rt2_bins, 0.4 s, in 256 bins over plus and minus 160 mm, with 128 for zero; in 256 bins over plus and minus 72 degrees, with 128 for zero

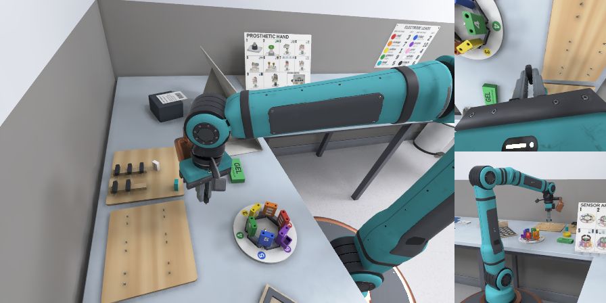R 484 -259 888, 1 -1 -100, 99 10 1, 11. Camera 639 74 1353, -40 -65 -65, -89 44 10

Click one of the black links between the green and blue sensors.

0 79 188 127 127 128 142 254
